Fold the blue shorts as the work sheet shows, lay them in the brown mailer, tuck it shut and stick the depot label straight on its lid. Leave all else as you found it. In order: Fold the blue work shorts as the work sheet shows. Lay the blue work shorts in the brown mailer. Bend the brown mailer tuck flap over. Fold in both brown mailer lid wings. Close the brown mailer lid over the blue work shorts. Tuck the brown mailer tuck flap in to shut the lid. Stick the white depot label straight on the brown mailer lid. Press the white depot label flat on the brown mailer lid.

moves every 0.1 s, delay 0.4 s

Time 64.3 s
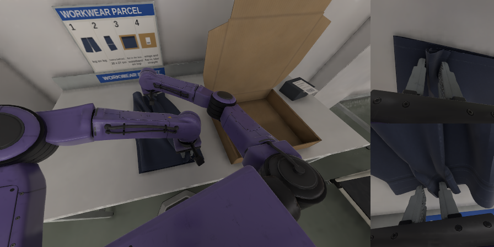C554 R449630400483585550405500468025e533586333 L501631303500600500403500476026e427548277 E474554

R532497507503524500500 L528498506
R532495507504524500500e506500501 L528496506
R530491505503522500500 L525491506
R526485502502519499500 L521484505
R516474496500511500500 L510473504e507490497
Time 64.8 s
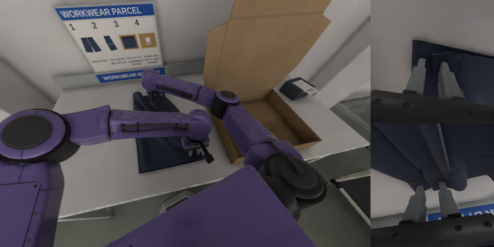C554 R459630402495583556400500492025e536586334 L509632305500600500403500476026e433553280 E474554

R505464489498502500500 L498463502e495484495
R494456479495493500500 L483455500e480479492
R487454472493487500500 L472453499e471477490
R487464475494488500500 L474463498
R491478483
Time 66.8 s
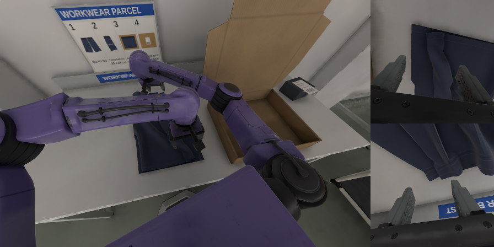C554 R459611386505590544400507499065e534577334 L499611307507600502403507477094e418546274 E474554

R486498481493495496500
hold
hold
hold
hold
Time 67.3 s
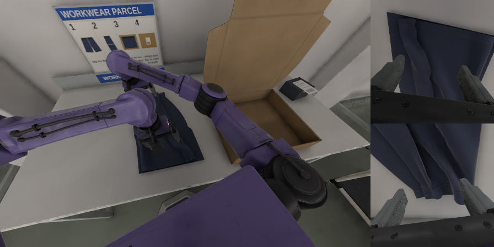C554 R448610371511596527403517482094e519574329 L478610306520598505404520479094e394552263 E474554

L499500500
hold
R504502507500499500500 L504502503499498500500
R510505518501496501500 L511505509499495500500
R517508530502494501500 L517509514498491499500
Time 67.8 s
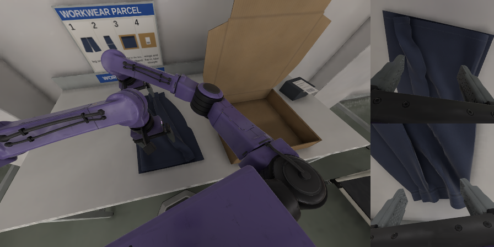C554 R446609369512596524404518479094e517573327 L475609306520598505404521479094e392553261 E474554

R521510538503492501500 L522511518498489499500
R523517535503493501500e520515509 L525517517498489499500
R522528526 L525528513e522511521
R520538515 L524537509e521518521
R518542508501499500500 L523542506e518523519
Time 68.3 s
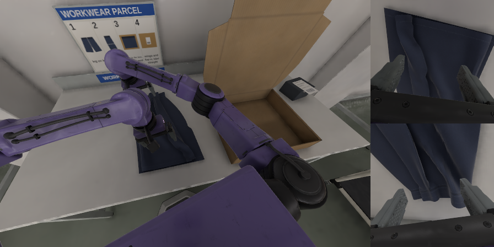C554 R448610373511596525404517477094e519574329 L477610308520598504405521476094e394552263 E474554

R516540505 L520540505e516521516
R514533503 L517534503e514518513
R510525501 L512525502e510514509
R507516501 L508517501
R504510500
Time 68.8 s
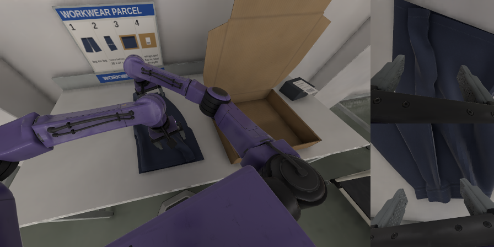C554 R456620382509596528406517471094e526581331 L486621313520598504408520466094e402556270 E474554

L502505500
hold
hold
hold
R506499502500500498500 L507500502
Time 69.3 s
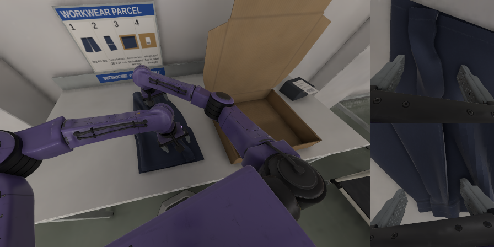C554 R460630383509595528406517471094e531586332 L491630314520598504408521466094e406561274 E474554

R513499503501500497500 L514500504500500499500
R520498505501500496500 L521499505
R523498506501500495500 L524499506500500498500
R524498507501500495500 L525499505501500498500e518504509
R524497506501500495500 L524499506501500498500e516506508
R524497506501500495500 L523499506501500498500
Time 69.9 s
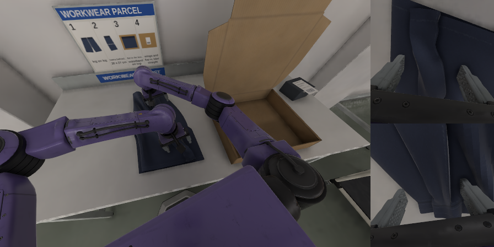C554 R461630383510595528406519471094e532586332 L493631314521598504408521466094e408561275 E474554

R524497506501500495500 L524499506501500498500
R524498506501500494500e513500502 L525499506501500498500
R522498506501500495500e511501502 L524499505501500498500
R517498504501500496500 L517499504500500498500
L510499502
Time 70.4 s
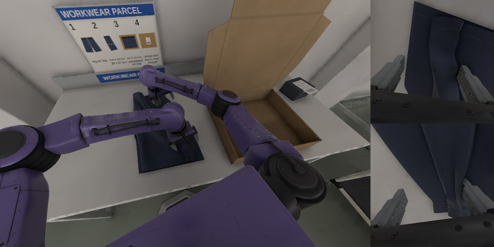C554 R471630386516594530408525471094e539585334 L502631316523597505409523466094e416563278 E474554

hold
hold
hold
hold
R504500501500500498493 L505500500501500499491
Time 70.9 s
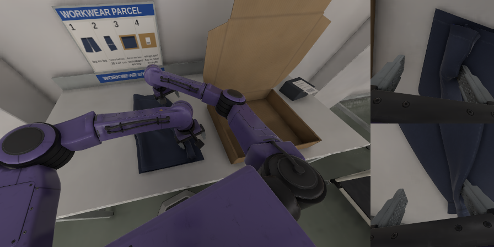C554 R477629387521593531409530471094e542585335 L509630318525597505409525467094e420563280 E474554

R508499502501500495486 L509500500501500499482
R512499503501500494500 L514501500501500498500
R514498504502500493494 L515501500500500498492
R514498504501500493500 L516501501500500498500
R514499504502500493493 L516500501500500498491e510505503
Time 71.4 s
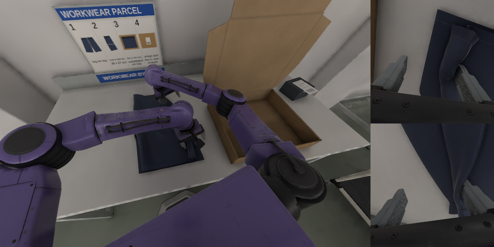C554 R478629388522592531409531472081e542585335 L510630318526597505409526467076e420563280 E474554

R514499503501500492500 L516500500501500498500e510505503
R514499503502500492493 L515500500501500498491e510505503
R514499503502500492500 L516501500501500498500e511505503
R514498503502500493500 L516499500
R511491501 L514492501500500498500
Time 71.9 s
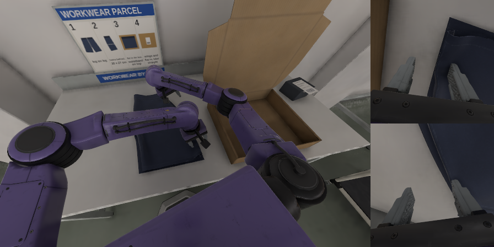C554 R483628389530589533412540472067e542584335 L515631318528596506410528467059e424564281 E474554

R507482498500500498500e503493502 L510482501500500499500
R494468487498501505500e504488502 L499468497500502503500
R481459476495501512500 L488457492500503507500
R470457468494501516500 L478455488499505510500e495467493
R466461466493501517500 L473459486499505511500e491469491
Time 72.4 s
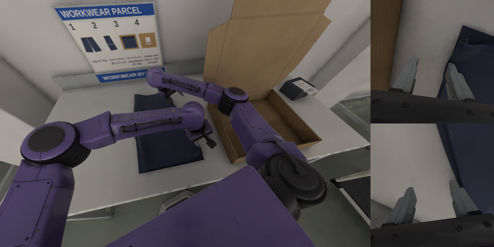C554 R488626390538586535416548473060e544582335 L521629318530595506411530467050e428565282 E474554

R465467465493501516500 L470465486498505511500e490473491
R467472468493501515500 L471469487499505510500e490474490
R475479476495501511500 L478478490499504508500e492481492
L487486493
hold
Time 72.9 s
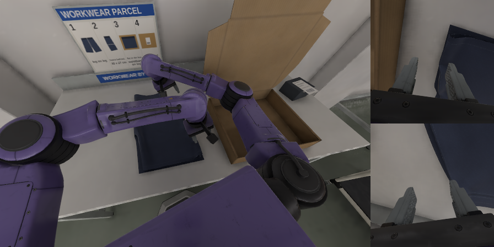C554 R480613381525592530410533472060e545577336 L516615315521598505407522471050e427556280 E474554

hold
hold
hold
R508501492497500502497 L477500504500501500508
R516503484494501504497 L455500508500502501500e464505490
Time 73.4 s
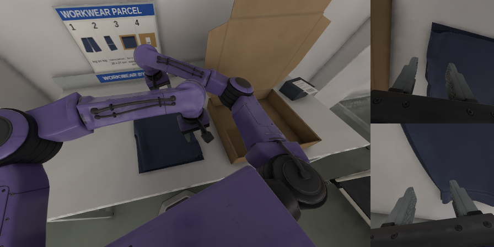C554 R473607374514596525407521471060e543574336 L509608312514599503404514475050e425549278 E474554

R523505478492501506500 L434500512e449507484
R525506475490501507500 L426500512500503501500e446508480
R526505475490501507500 L423500512500503501500e447509477
R526505474490501507500 L423500513499503501500e450511475
R524507474491501507500 L426504517499503502500e458514478
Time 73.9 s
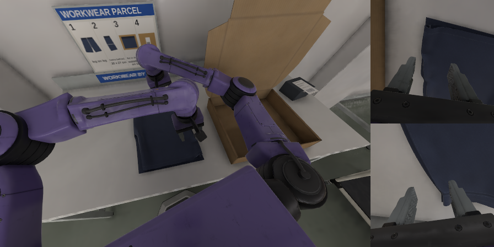C554 R476608371511597521406517471057e548574336 L500608314513599503404514476058e417550276 E474554

R521510474492500507500 L431508521e466515481
R518512474493500506500 L435512524e473515484
R517513474493500506500 L437514526e477516486
R516513474493500506500 L438515526e480516487
R516512474493500506500 L438515527500500502500e483517489
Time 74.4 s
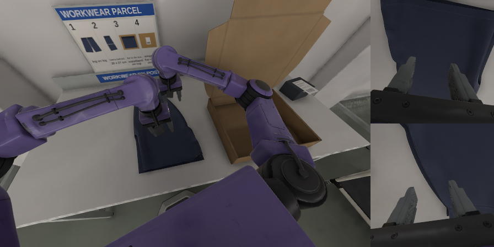C554 R485610361501599510405504471057e563577336 L472609320513599503403513479058e399555267 E474554

R516512474494500506500 L438515527e487516492
R515512476494500505500 L441514526e490515494
R511509482496500504500 L456511519
hold
R503502495
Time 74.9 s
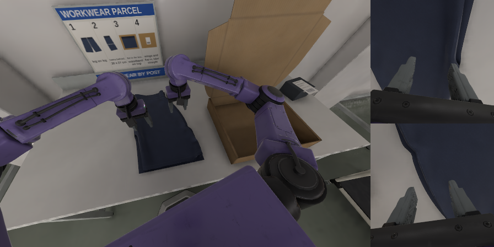C554 R491615352493600502405494470057e574581332 L449614330511599502403512480058e391561263 E474554

hold
L499500500
hold
R500501500500500500505 L500502500500500500495
R501510502500500499500 L500510502500500501500
